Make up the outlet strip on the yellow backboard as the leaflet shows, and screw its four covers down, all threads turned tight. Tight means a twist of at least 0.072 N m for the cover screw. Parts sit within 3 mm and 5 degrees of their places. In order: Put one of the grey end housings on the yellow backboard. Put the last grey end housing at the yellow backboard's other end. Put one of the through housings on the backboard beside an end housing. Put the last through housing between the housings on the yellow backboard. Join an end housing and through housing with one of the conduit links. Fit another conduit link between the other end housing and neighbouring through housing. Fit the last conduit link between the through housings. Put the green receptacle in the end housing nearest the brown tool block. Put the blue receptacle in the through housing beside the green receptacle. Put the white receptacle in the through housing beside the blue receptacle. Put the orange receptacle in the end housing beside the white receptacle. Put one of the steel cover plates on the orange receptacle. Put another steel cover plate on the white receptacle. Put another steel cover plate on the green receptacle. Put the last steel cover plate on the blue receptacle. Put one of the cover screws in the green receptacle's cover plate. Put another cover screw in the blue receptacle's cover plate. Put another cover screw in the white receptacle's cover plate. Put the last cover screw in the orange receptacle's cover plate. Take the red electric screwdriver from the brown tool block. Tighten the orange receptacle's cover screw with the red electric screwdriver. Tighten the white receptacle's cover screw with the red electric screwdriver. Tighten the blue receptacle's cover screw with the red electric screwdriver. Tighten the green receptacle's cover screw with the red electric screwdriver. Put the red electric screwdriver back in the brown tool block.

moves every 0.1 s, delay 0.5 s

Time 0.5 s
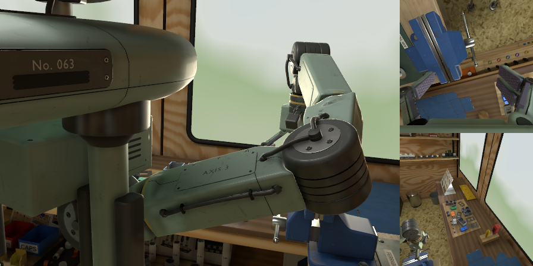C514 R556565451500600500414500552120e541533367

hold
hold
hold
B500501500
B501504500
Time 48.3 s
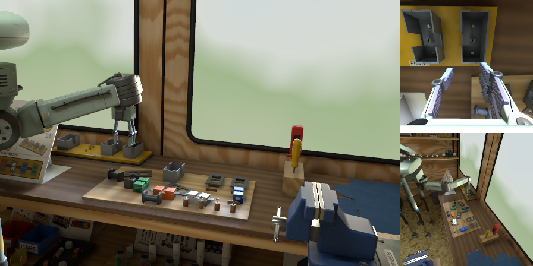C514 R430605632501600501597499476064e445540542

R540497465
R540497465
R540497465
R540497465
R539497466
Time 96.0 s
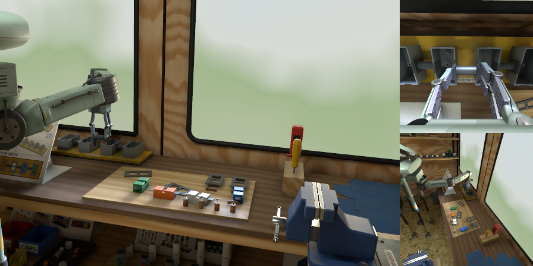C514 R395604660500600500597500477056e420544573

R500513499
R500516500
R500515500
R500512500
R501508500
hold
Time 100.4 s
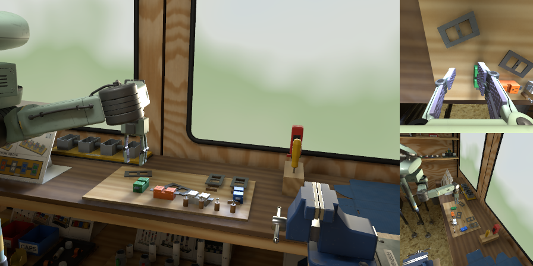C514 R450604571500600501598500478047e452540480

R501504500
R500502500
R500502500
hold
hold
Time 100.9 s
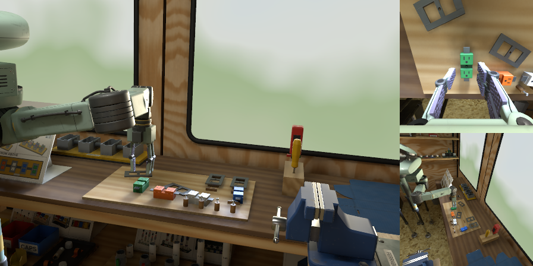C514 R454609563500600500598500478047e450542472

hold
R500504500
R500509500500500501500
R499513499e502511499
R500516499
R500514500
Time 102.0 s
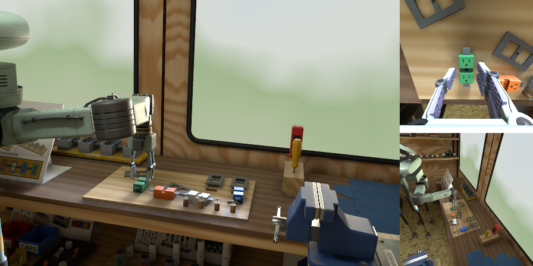C514 R455616562499600500598501478047e451547472

R500500500500500500500
hold
hold
hold
hold
hold
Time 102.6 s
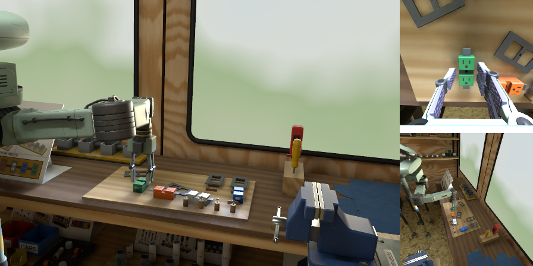C514 R455617562499600500598501479043e451547472

hold
hold
R500494500
R500487500
R500480500
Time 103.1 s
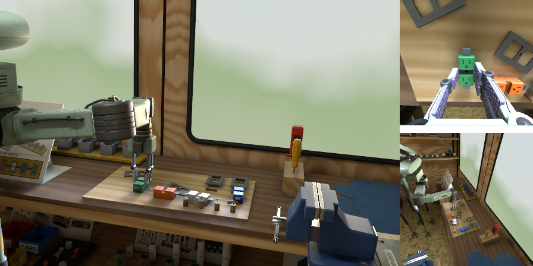C514 R455617562499600500598501479032e451547472

R500476500
R500480500
R500487500
R500494500
hold
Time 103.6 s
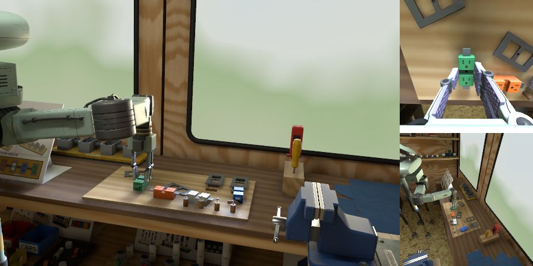C514 R455613562500600500598500479032e450545472

hold
hold
R497499507
R492497515
R486494526
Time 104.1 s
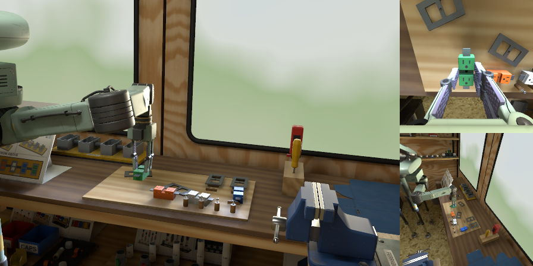C514 R454605562499600500598501479032e450542472

R480492536
R478490541
R477490542
R476490544501501500500
R477491543
R478491539
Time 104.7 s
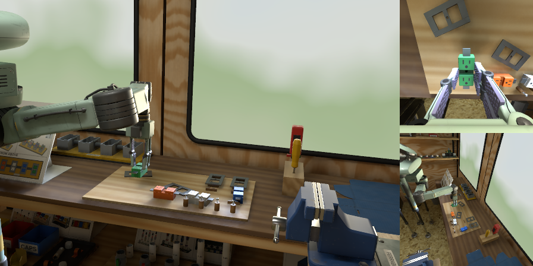C514 R450604571499600500598501479032e452540483

R481492533
R487494523
R492497514
R497499506
hold
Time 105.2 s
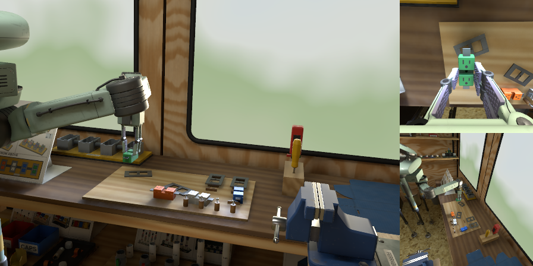C514 R438599594499600500598501478032e453536507

hold
R500499500
B501499500
B507494500
B517485500
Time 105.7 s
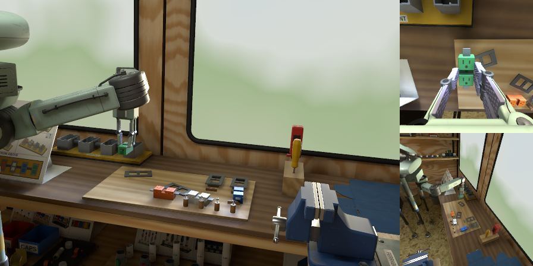C514 R433597603499600500598501478032e452535515

B527476500
B533471500
B531472500
B523479500
B511490500
R498498500500501499500
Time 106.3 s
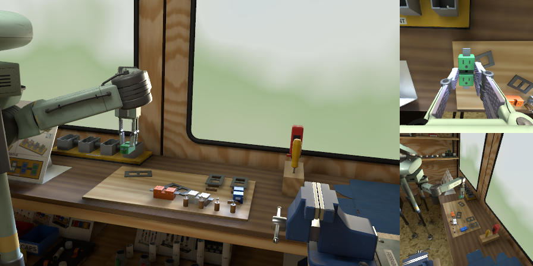C514 R439596605500600501598500478032e460535517

hold
hold
hold
hold
hold
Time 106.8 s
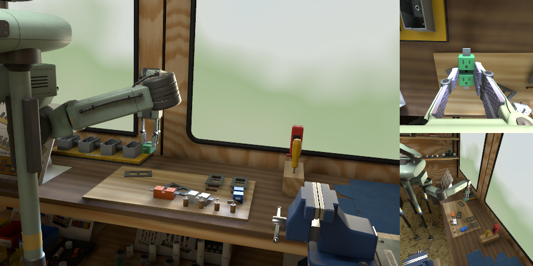C514 R456597610499600500597501478032e474535521

R496500508
R490500517
R483500530
R477499541
R475500546
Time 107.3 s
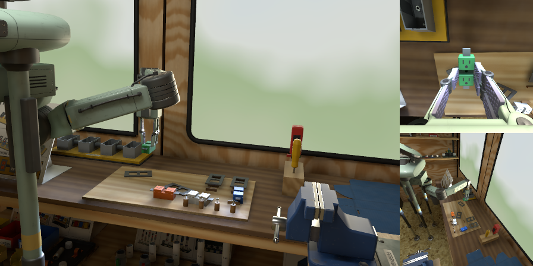C514 R455596610500600500597500477032e473535521

R474500548
R474500548
R475501545501501499500
R479506538
R485512528
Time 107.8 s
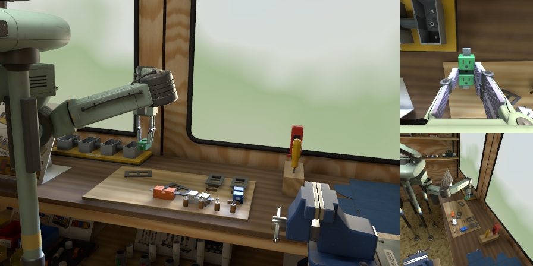C514 R447596625500600499597500477032e468536540

R492516516
R498517505
R500513500
R500506499
R500502500
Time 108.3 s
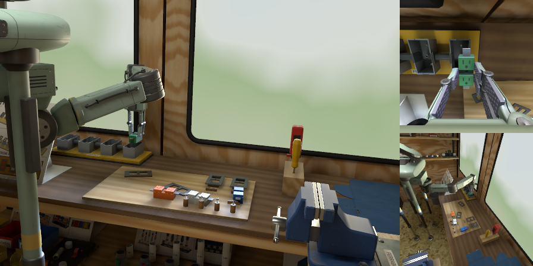C514 R435598649500600499597500476032e457539563

R500502500
hold
R500501500
hold
hold
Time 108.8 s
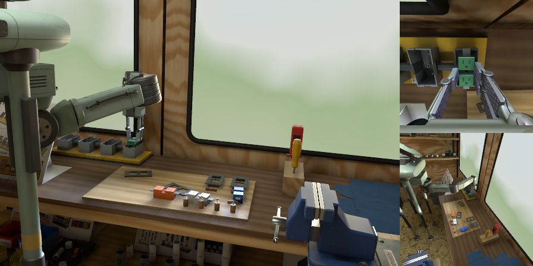C514 R434604651500600500597500476032e457542564

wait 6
R500501498
R500502497500500501500
R500504498
R500504500
R499504500
R499504500
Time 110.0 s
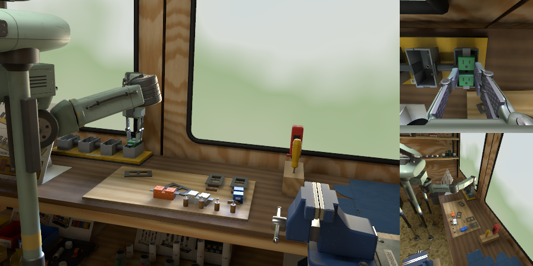C514 R434605651500600500597500476032e457542564

R500503500
hold
hold
R500501500500500500512
hold
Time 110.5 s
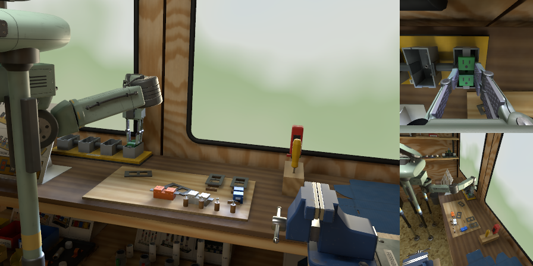C514 R433607650499600500597501476032e457543563

hold
hold
hold
hold
hold
hold
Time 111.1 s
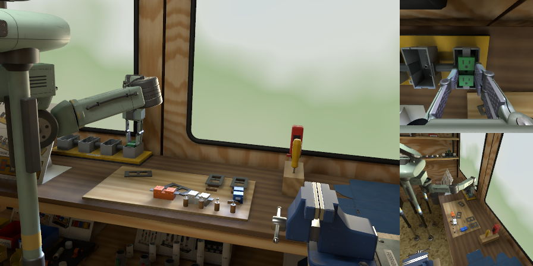C514 R433608650499600500597501476040e457543563

R501492500
R502485499500500500503
R508486492
R516492485
R527496475500499500500
R535499468
R539501464500499500500
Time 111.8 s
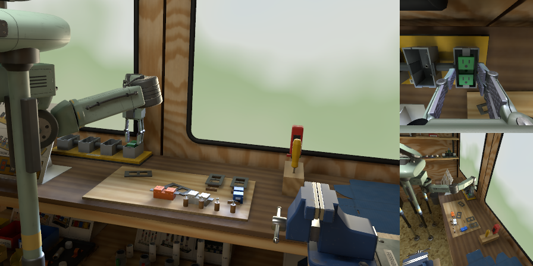C514 R434605650499600500597501476045e457542563

R540501463499498500500
R540501463
R540501463500499500500
R540501463500499500500
R541501462499499500500
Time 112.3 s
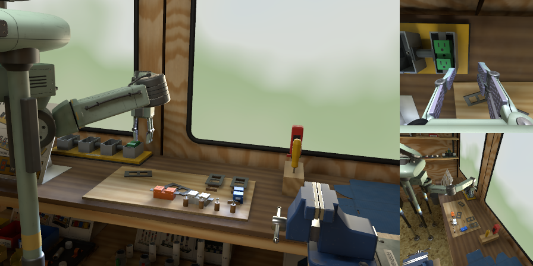C514 R449603636500600501597500478047e467539547

R540501464499499500500
R540501464499499500500
R540501463500499500500
R540500463500499500500
R541500462499499500500
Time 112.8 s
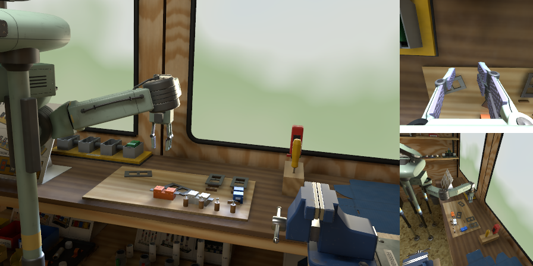C514 R470603615500600501598500480047e474539524

R540501464499498500500
R541501463
R540501463500499500500
R540501463
R540501463500499499500
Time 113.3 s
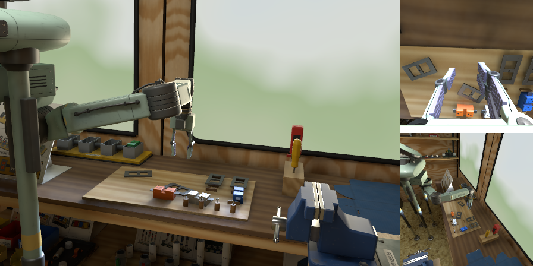C514 R489603596500600501598500482047e476540508

R540501464
R540501463499499500500
R540501463499498500500
R538501465
R535502467500499499500
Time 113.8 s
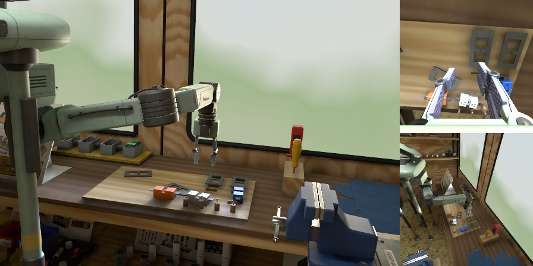C514 R513604573500600500599501485047e474543491

R528504474
R516509486
R506512495
R501510499
R500505500
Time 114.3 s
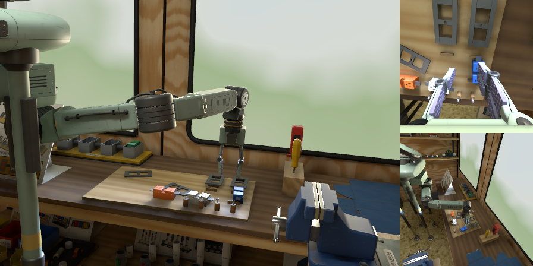C514 R533604553499600500599501487047e474545485

R500502500
R500502500
hold
hold
hold
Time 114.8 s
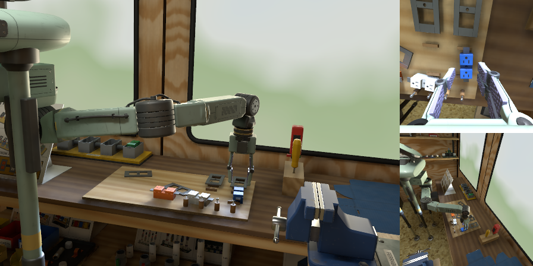C514 R537609549500600500599500487047e474548485

R500503500
R500508499500500501500
R500514499
R500516499
R499513499
R499509499
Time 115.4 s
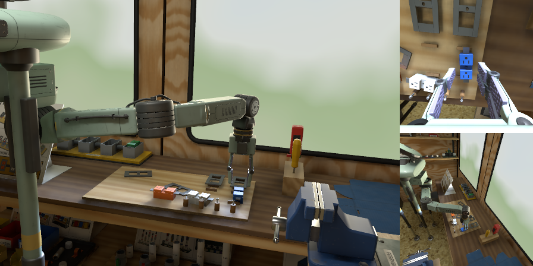C514 R537610549500600500599500487047e474548484

hold
hold
R501500500500500500476
hold
hold
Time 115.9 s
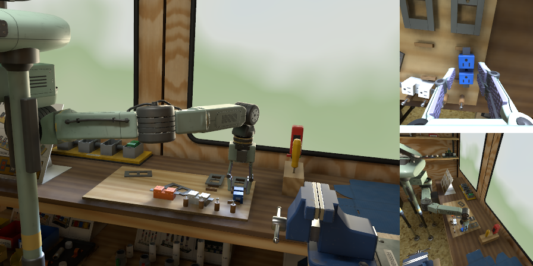C514 R537617548499600500599501487047e474551484

hold
hold
hold
hold
hold
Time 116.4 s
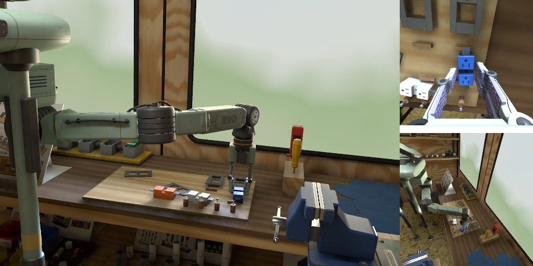C514 R538617548499600500599501487032e474552484

hold
hold
R500494500
R499487500
R500479500
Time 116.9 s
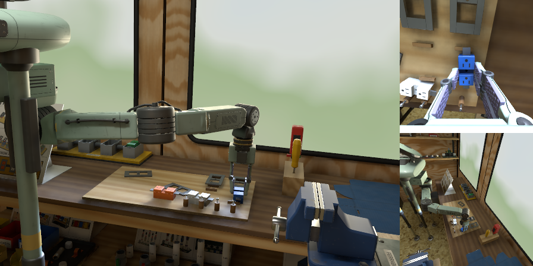C514 R537617548499600500599501487032e474552484

R500475500
R500479500
R500488500
R500494500
hold
hold
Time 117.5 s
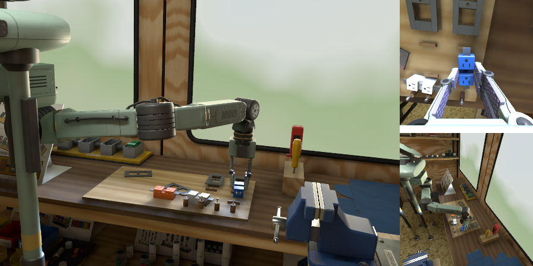C514 R537609548499600500599501487032e474548484

hold
R495499505501496500500
R488497510501492500500
R480496516500487500500
R474495520500483500500
R471495523500481500500
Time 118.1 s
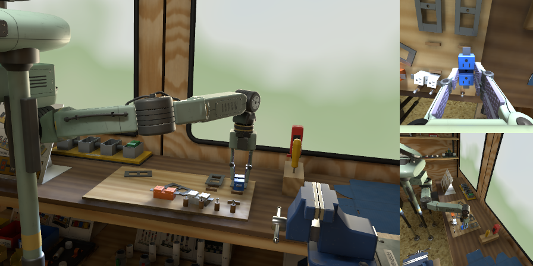C514 R537606548499600500599501487032e474546485

R471494523500481500500
R472494523500481501500e501501505
R471494523500481501500
R471495522500481501500
R471494523500481500500
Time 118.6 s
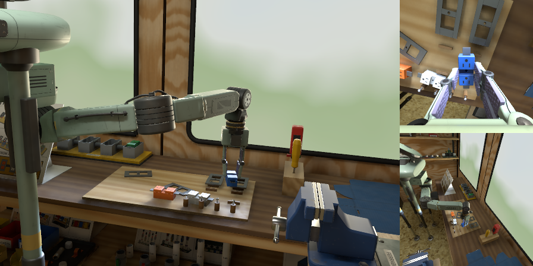C514 R528604556500600500600500509032e473544484

R472494522500481500500
R472494523500481500500
R472494523501481501500
R471494523501481501500
R471495522500481500500
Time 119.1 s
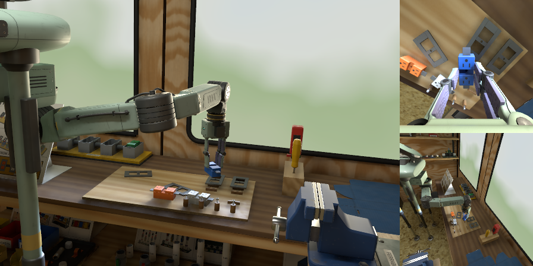C514 R513601569499600500590501544032e474544488

R471495523500481500500
R471495523500481500500
R472495522500482500500
R472496522500482500500
R472497522500482500500
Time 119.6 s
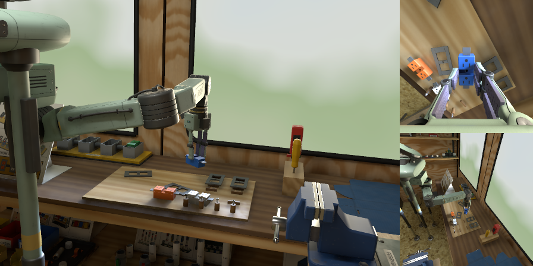C514 R498598582499600500569500572032e475542495

R471497523501481501500
R472497523501481501500
R472498523500481500500
R471498523500481500500
R471498522500482500500
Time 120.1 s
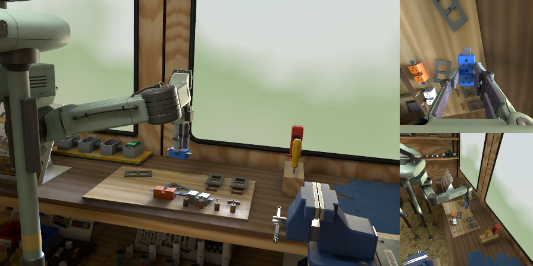C514 R482595595500600500539500592032e476542506

R471499522501481500500
R472500522501481500500
R472500523500482500500
R471500523500482500500
R471501523500481500500
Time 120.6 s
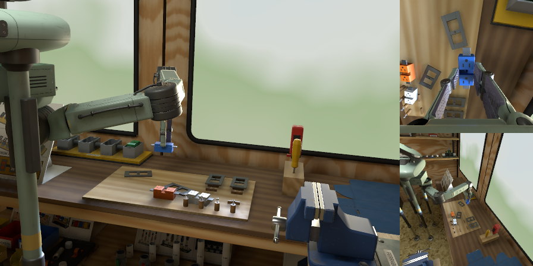C514 R467594607499600500504500600032e475542519

R471501523501481500500
R472501522501482500500
R471501522500481500500
R472502522500481500500
R471502524501481500500
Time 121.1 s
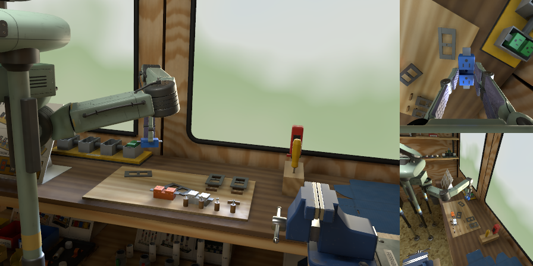C514 R452594620500600500469500595032e472543535

R471501523501482500500
R471501522500482500500
R471502523500481500500
R471502523501481500500
R471501523501481500500
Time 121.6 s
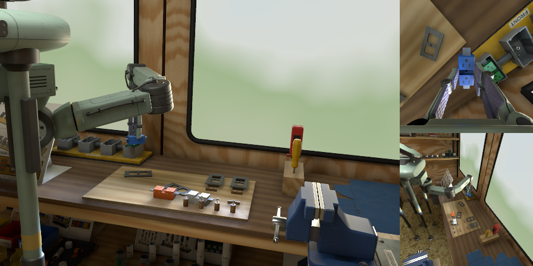C514 R436595633500600500437500578032e466544550

R471501523501481500500
R472503523500481500500
R476507519500484500500
R480512515501487500500
R489516509501493500500
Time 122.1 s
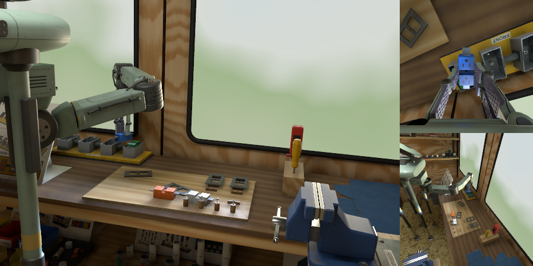C514 R423596645500600500416500555032e458545562

R496517503
R500512500
R500506500
R500503500
hold
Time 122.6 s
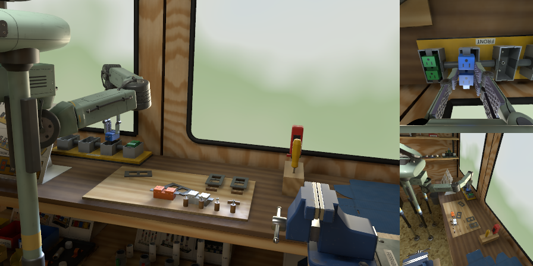C514 R408600657500600500403500524032e447548576

R500501500
R500501500
hold
hold
hold
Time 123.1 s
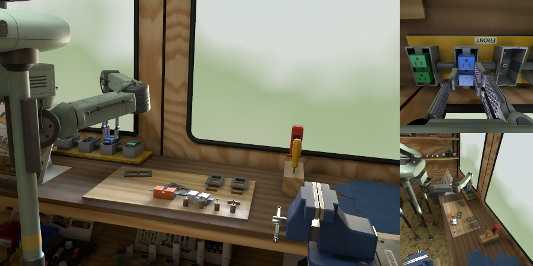C514 R408605657500600500403500524032e447550576

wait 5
R500502499
R500505499
R500506500
R500505500
hold
R500501500
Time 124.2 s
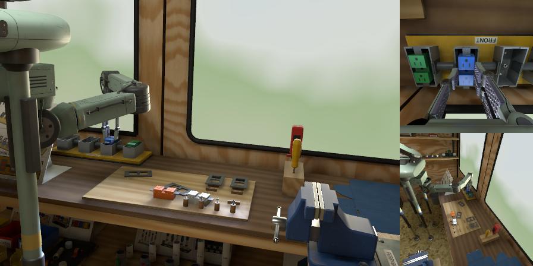C514 R408605657500600500403500524032e447551576

hold
hold
R500501500500499500512
hold
hold
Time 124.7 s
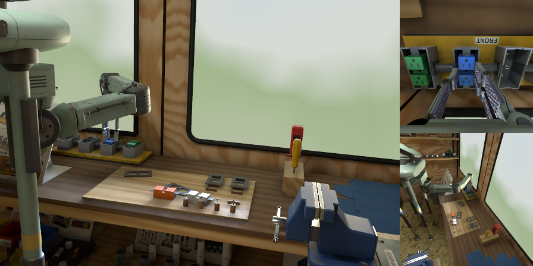C514 R408608657500600500403500524032e448552576

hold
hold
hold
hold
hold
R500492500
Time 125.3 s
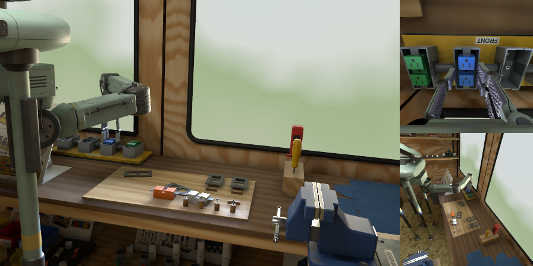C514 R408608657500600500403500523044e448552576

R501486499500501500503
R506486493500504500500
R514491484500507500500
R523495474500511500500
R530498465500515500500
R535500460499517500500
R536500459499517501500
R535500459499518501500
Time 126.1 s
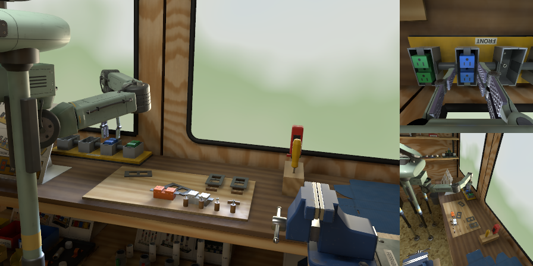C514 R409604656500600500403500526047e448549574

R535500458499518500500
R535500459499518500500
R536501459499518500500
R536501459499517500500
R536500459499518500500
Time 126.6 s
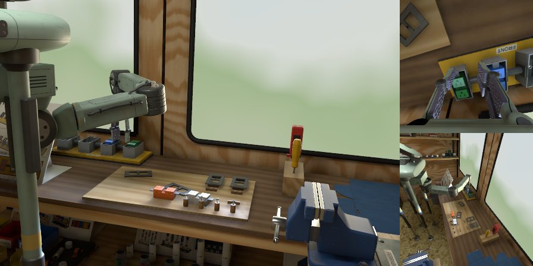C514 R426602635500600501415500553047e467548550

R535500460499518500500e510503452
R534501460499517500500
R535501459499517500500
R536501458499518500500
R535501460500517500500
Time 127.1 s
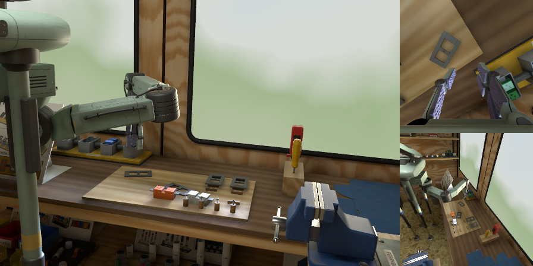C514 R445602611500600501438500578047e476547523

R535501460500517500500
R535501460499518500500
R535501459499518500500
R535501460499517500500
R535501459499517500500
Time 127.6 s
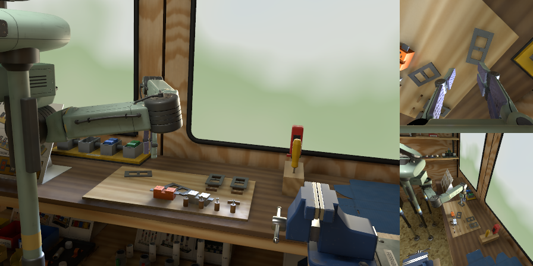C514 R463603589500600500467500594047e476548497

R534501460500517500500
R535502459500518500500
R534502461499517500500
R533502462499516500500
R529503466499514499500
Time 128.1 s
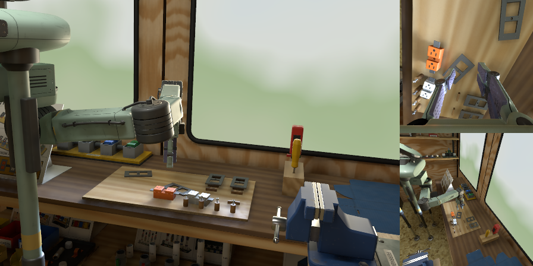C514 R482603566500600500499500600047e471549475

R521505475500511499500
R513509486500507500500
R505511495
R501509499
R500505500
